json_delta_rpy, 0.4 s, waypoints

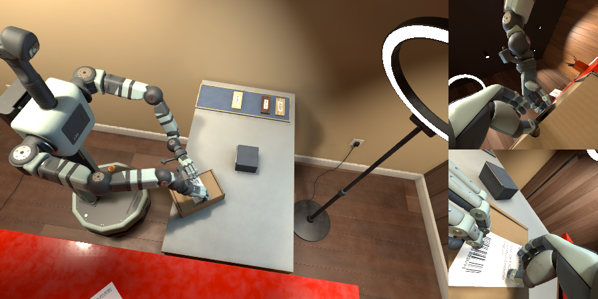R 701 -72 947, 1 0 -100, 97 25 1, 28, tips 14 19 105, 18 59 105, 3 59 105, -10 60 102. L 639 -2 958, 64 -59 -50, -40 30 -87, 19, tips 12 -22 104, 18 -53 105, 4 -53 105, -10 -53 102. Base. Camera 849 -511 2179, -7 50 -86, 96 27 7

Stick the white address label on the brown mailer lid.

{"right": {"position": {"x": -0.3, "y": -0.4, "z": -3.8}, "rotation": {"roll": -0.1, "pitch": 0.2, "yaw": 0.0}, "grip": 0.36, "thumb": {"thumb_x": -2.0, "thumb_y": 0.0, "thumb_z": 0.0}, "index": {"index_x": 0.0, "index_y": -0.4, "index_z": 0.1}, "middle": {"middle_x": 1.1, "middle_y": 2.3, "middle_z": 1.3}, "ring": {"ring_x": 0.0, "ring_y": 0.5, "ring_z": 0.0}}, "left": {"position": {"x": -19.5, "y": 37.8, "z": -2.5}, "rotation": {"roll": 6.1, "pitch": 2.9, "yaw": -5.0}, "grip": 0.18, "thumb": {"thumb_x": 0.0, "thumb_y": -4.0, "thumb_z": 0.0}, "middle": {"middle_x": -0.2, "middle_y": -0.4, "middle_z": 0.4}, "ring": {"ring_x": 0.0, "ring_y": 0.4, "ring_z": 0.1}}, "base": {"forward": 0.0, "left": 0.1, "turn_left": 0.0}}
